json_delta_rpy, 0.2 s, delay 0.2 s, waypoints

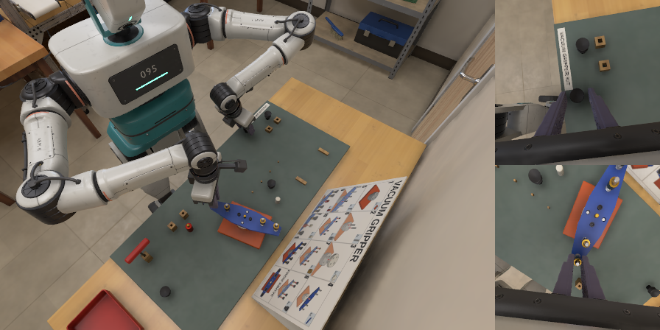R 456 -56 116, 0 0 -100, 64 -76 0, 15. L 269 231 36, -6 37 -93, 99 17 0, 44. Base. Camera 774 -196 863, -39 33 -86, 67 74 -2

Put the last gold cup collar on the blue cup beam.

{"right": {"position": {"x": 0.0, "y": 0.0, "z": -4.0}, "rotation": {"roll": -0.1, "pitch": 0.0, "yaw": 0.2}, "grip": 0.22}, "left": {"position": {"x": -0.1, "y": -0.2, "z": 0.7}, "rotation": {"roll": -0.2, "pitch": 0.0, "yaw": -0.9}, "grip": 0.03}}
